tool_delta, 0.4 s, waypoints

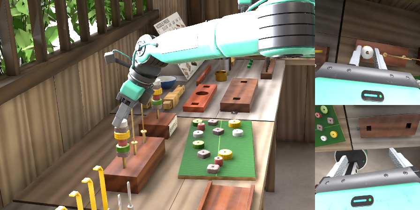R 299 299 1685, 0 100 0, 17 0 99, 110. L -121 419 1132, -48 87 15, 29 0 96, 32. Camera 608, -2 32 95, 100 6 0

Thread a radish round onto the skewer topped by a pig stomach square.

R500500500 L500500501500500500512
